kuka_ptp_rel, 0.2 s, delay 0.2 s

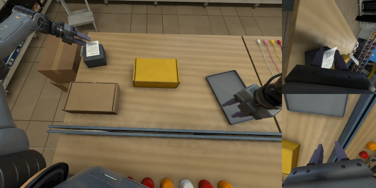R joints 141 46 -134 118 -71 28 14, 430 -280 1042, 0 0 -100, -64 -77 0, 40. L joints 96 60 -118 47 -40 62 -45, 615 522 946, 40 -65 -64, 35 -54 77, 36. Torso joints 358. Base. Camera 213 19 1465, 34 12 -93, 34 -94 0

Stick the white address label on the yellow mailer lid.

L: PTP_REL {A1 -0.14, A2 0.33, A3 0.37, A4 0.47, A5 0.23, A6 -0.51, A7 -0.14}
L: GRIP(0.0)
